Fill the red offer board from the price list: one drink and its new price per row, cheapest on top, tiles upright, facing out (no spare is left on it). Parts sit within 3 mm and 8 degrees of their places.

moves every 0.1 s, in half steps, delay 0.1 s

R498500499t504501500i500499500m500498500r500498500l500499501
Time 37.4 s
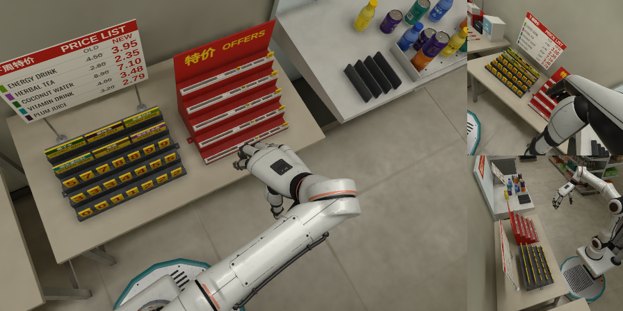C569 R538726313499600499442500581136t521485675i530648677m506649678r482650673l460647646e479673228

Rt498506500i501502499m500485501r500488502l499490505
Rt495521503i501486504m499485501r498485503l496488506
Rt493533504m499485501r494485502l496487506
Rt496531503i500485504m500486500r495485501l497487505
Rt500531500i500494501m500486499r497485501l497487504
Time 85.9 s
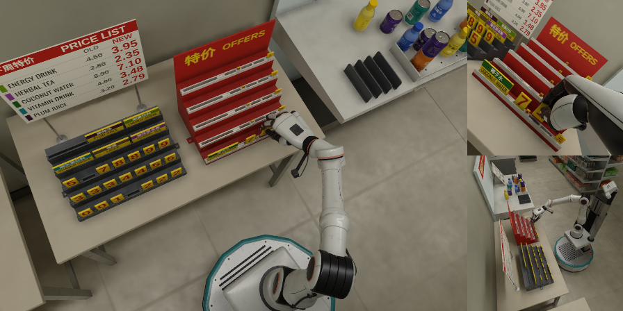C569 R565820393476592531440461570000t525575669i531596682m505590683r487547595l472547589e582733261

R498498499500498500500
hold
R500500500498500499500
R500500500496502498500
R497502501495502497500
R497506501
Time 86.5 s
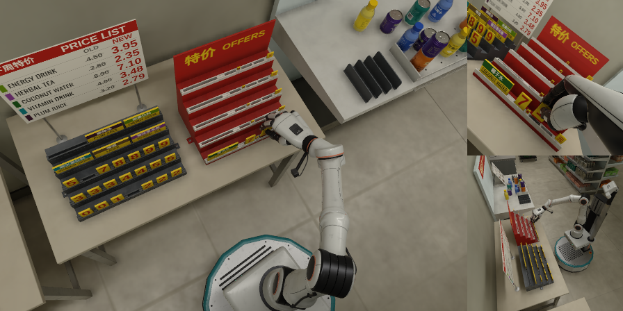C569 R565820393476593529440462571000t525575669i531596682m505590683r487547595l472547589e582733262

R500510500
R500510500
R498510499
R499510497
R501510498
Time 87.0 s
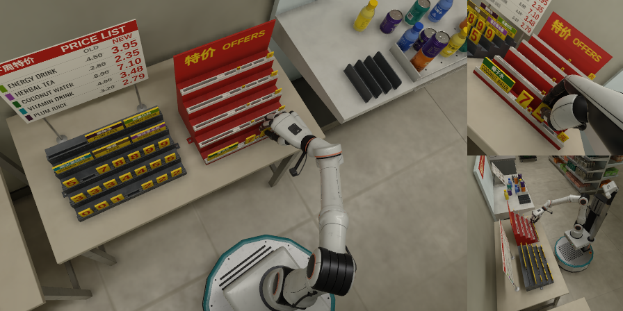C569 R565822393477593528440464572000t525575669i531596682m505590683r487547595l472547589e583733263

R500510500
R500512500
R499508497
hold
hold
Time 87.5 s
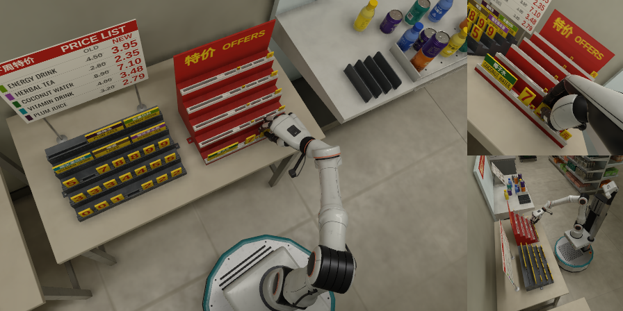C569 R565825393477593528440464571000t525575669i531597682m505590683r487547595l472547589e583733264

R500500500
hold
Rt499492504i500504500m500507499
Rt498486506i500506500
Rt498482507i499506499m501507499
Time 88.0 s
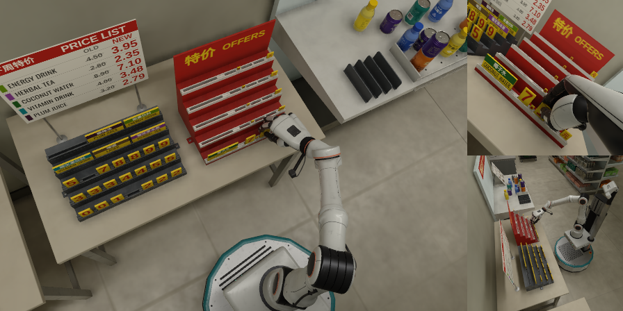C569 R565825393477593528440464571000t525575669i531598682m505592683r487547595l472547589e583733264

Rt499492503i499506499m501505499
Rt500504498i499505499m500503498
Rt501509497i500504499m500503498
Rt501508497m500501498
Ri500501499m500500498
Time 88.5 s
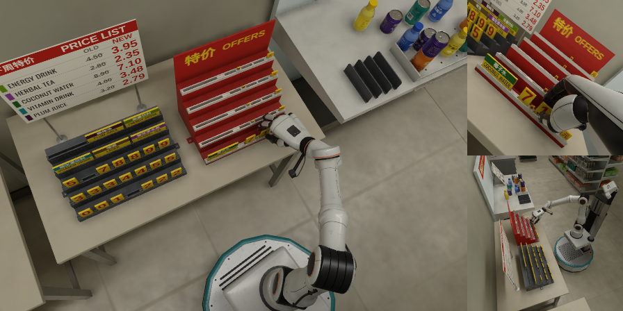C569 R565825393477593528440464571016t524566673i530606681m505600680r487547595l472547589e583733264

Ri500499499
hold
Ri500498499m500501500
Ri500498499
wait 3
R498500499
R496500498
hold
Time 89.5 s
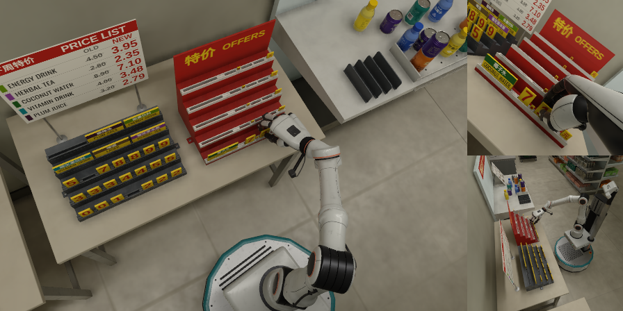C569 R564825393477593528440464571012t524569672i530604678m505601678r487547595l472547589e583733264

Rm501500500
hold
Rm501500499
R501486498
R501466498
R497456496m499500501
R490458493
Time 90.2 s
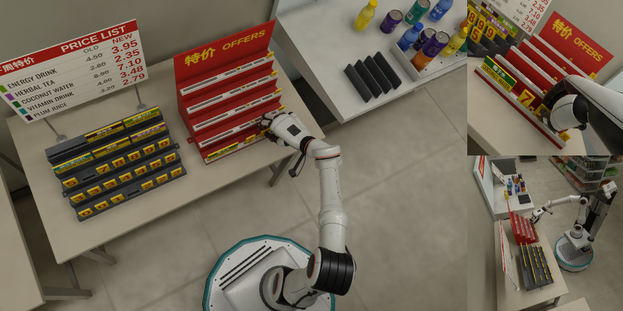C569 R564822393477593528440464571011t524569672i530604678m506600677r487547595l472547589e582733262

R474462485
R457466478499502502500
R441470470
R427472463
R418478459
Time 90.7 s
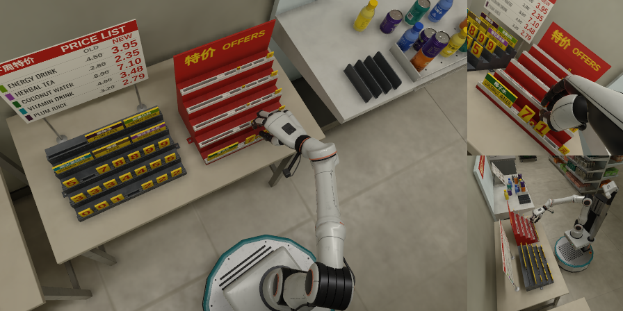C569 R555812389477593528441464572011t524570672i530604678m505600678r487547595l472547589e581732253

R410478456500502500500
R405482453
R401484451501502503500
R399486451501502503500
R399488451501502503500
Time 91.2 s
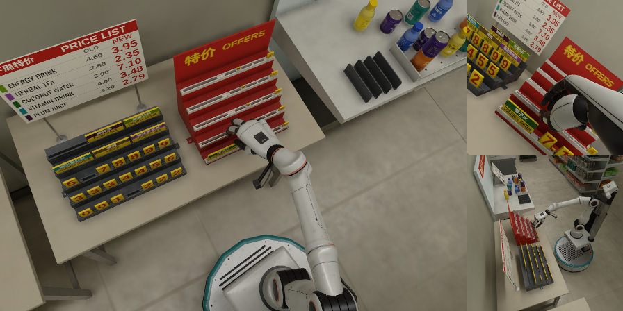C569 R531808377478593528442464574011t524570672i530604678m505600678r487547595l472547589e583734239

R412490457
R423494462
R433496464499502502500
R438496467
R443496471
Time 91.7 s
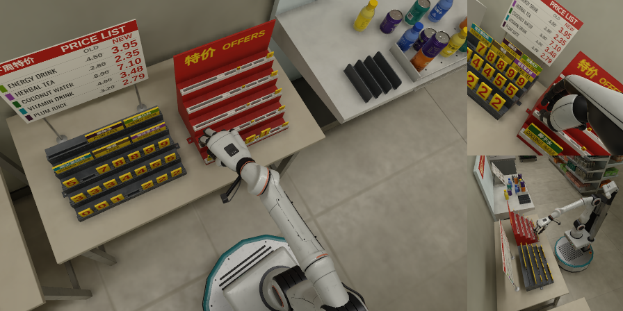C569 R508806366479593529444464575011t524570672i530604678m505600678r487547595l472547589e591735236

R448496474501500503500
R449498472
R451498473499502502500
R451500473
R449500472
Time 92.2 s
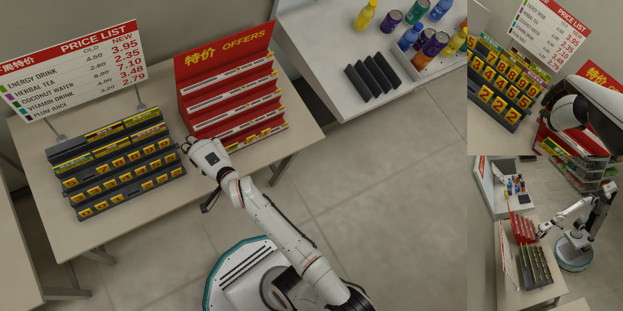C569 R494805358479593530445463575011t524570672i530604678m505600678r487547595l472547589e594735239

R449500472501500503500
R438502467501502503500
R427502459
R417502455499502502500
R409504449499502502500
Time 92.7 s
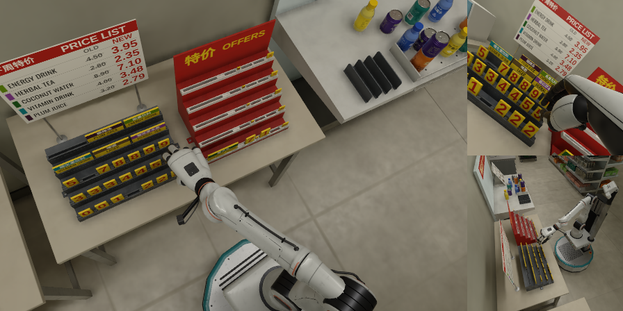C569 R478806349479593531447462576011t524570672i530604678m505600678r487547595l472547589e593734246

R407506448499502502500
R404508446
R406510447501502503500
R408512446
R408514446
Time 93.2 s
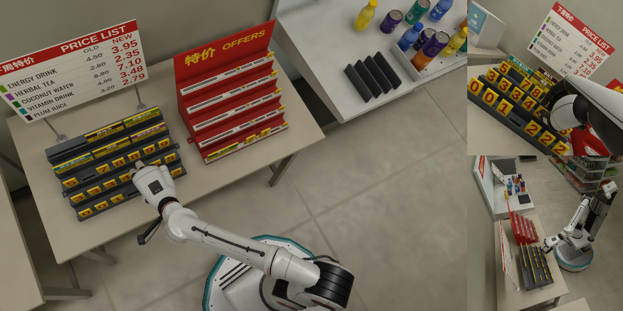C569 R452808335479592532449462577011t524570672i530604678m505600678r487547595l472547589e579732256

R409518449499500502500
R418522453
R426524456
R437528464
R451530473499500502500
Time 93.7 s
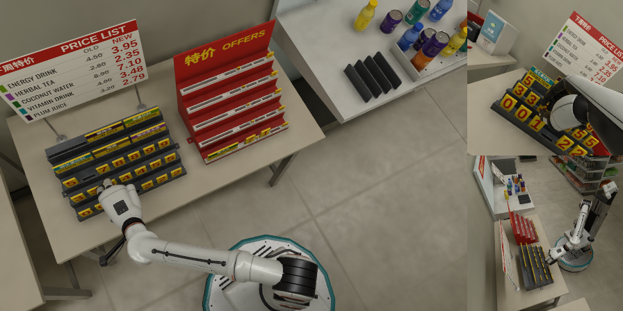C569 R428813321479592532450461578011t524570672i530604678m505600678r487547595l472547589e559735259

R467534480
R485540491
R498538499
R504528502
R504514500
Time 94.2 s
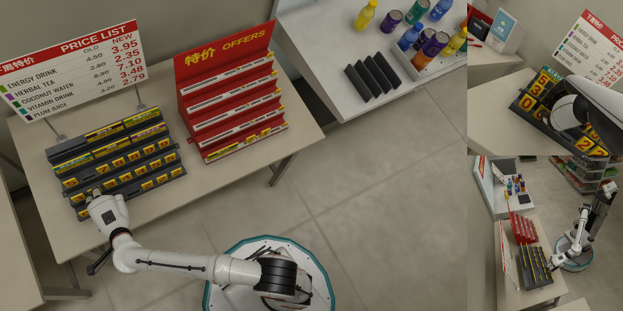C569 R420824317479592532450462578011t524570672i530604678m505600678r487547595l472547589e549738260

hold
R503500499
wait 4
R504496502
hold
hold
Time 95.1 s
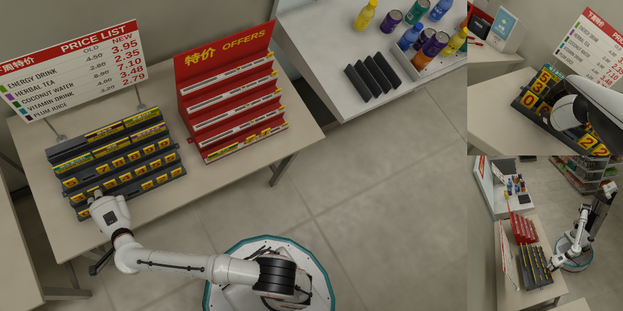C569 R420826317479592532451461578011t524570672i530604678m505600678r487547595l472547589e549738260

hold
Rt501508496i500494501m500493501
Ri501494501
Ri501494501m500493501
Rt501504498i500494501m500493501
Rt501506497i500494501m499493501
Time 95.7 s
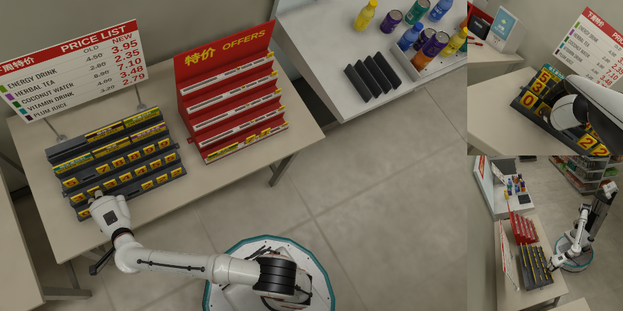C569 R420825317479592532450461578001t525575669i531599680m505595680r487547595l472547589e549738260

Rt502508495i500494500m499493500
Rt502510494i500493500m500491499
Rt502511493i500492499
Rt502513492
hold
hold
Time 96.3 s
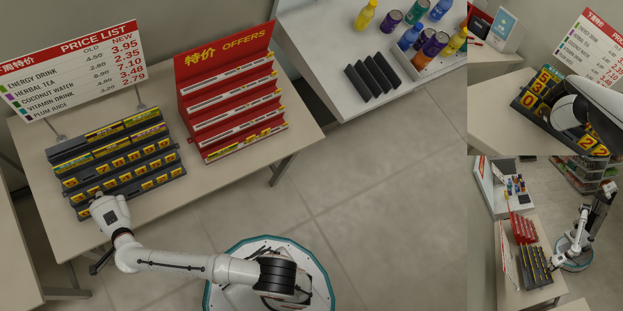C569 R420825317478592532450461578000t526576668i531596681m504592683r487547595l472547589e549738260

R503480499
R505460498
R510448493500500500500
R519452489
R539456492t499501501
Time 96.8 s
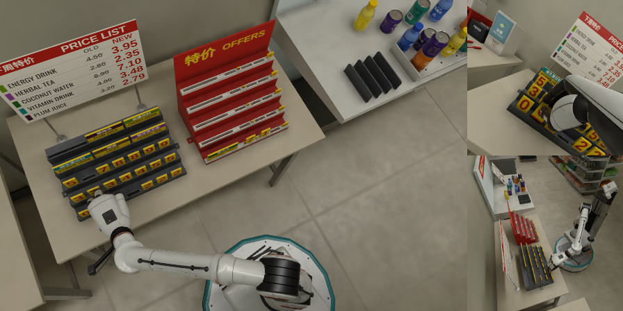C569 R421819317478592532450461578000t526577667i532597681m504591683r487547595l472547589e552737259

R565458497t498503500
R585464516500498500500t498506499
R597468534t498507498
R597476548t497507498
R598480555
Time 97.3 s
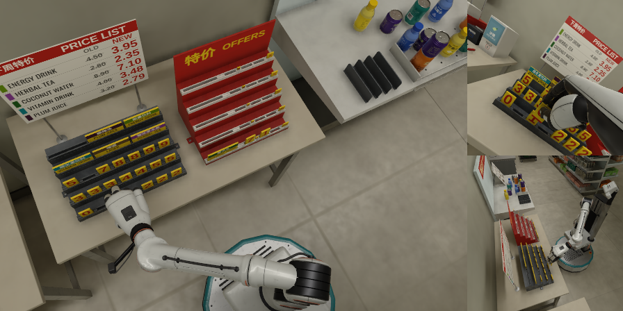C569 R438809319478592532450461577000t526576669i531596681m504591683r487547595l472547589e571733257

R595484560501498498500
R592486563
R592490567
R592490567501500498500
R592490567501498498500
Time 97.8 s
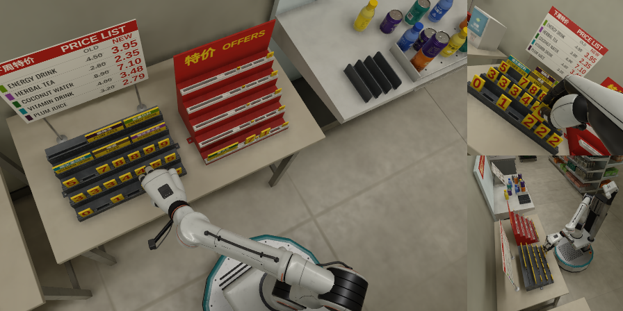C569 R464805335477592532448461576000t526576670i531597682m504591683r487547595l472547589e591733251

R588490566
R578494559501500498500
R564496548501500498500
R559496543501500498500
R555494539
